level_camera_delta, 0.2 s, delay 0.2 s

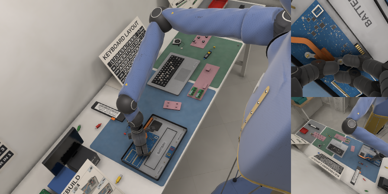R -200 1218 663, -5 100 -4, 24 -2 -97, 0, tips 0 -12 159, 15 14 161, -15 1 155. Base. Camera 1239, -11 77 63, 99 14 0

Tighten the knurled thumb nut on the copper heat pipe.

R500500503500560500500t500517488i500481490m500496497 B500500500
